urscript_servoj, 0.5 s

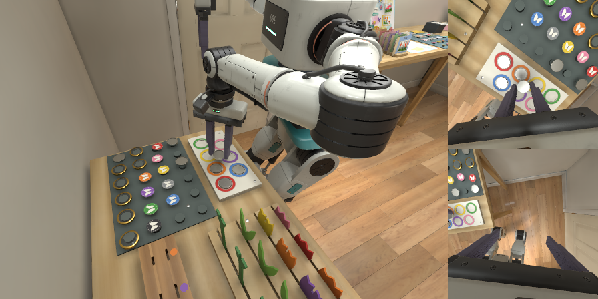R joints 116 40 -88 117 -64 97 -101, 348 -134 1030, 0 0 -100, 0 -100 0, 128. L joints 96 62 -101 132 -92 84 -49, 336 235 855, 1 0 -100, 88 -47 0, 36. Torso joints 310. Base. Camera 398 703 1285, -12 -74 -67, -99 14 2
servoj([2.0223, 0.6920, -1.5416, 2.0457, -1.1129, 1.6861, -1.7549]) # right
rq_move(0) # right
servoj([1.6731, 1.0878, -1.7647, 2.3021, -1.6104, 1.4625, -0.8470]) # left
rq_move(183) # left
set_torso([0.310])
set_base([0.000, 0.000, 0.0000])

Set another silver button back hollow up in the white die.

servoj([2.0245, 0.6917, -1.5403, 2.0447, -1.1111, 1.6878, -1.7549]) # right
servoj([1.6470, 1.0562, -1.8187, 2.4089, -1.6790, 1.4212, -0.7033]) # left
rq_move(193) # left
set_torso([0.309])
set_base([0.000, 0.000, 0.0001])
